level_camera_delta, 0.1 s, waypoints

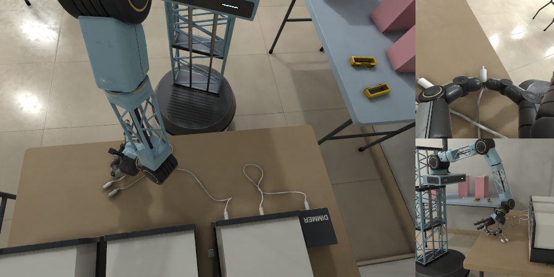R -282 849 268, -68 66 32, 33 -12 94, 5, tips 0 -17 158, 30 126 156, 0 11 160, -30 123 158. Camera 883, 7 92 38, 100 -7 0

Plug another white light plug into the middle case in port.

R518473489501477500495t500512493i500501500m500480487r500501500
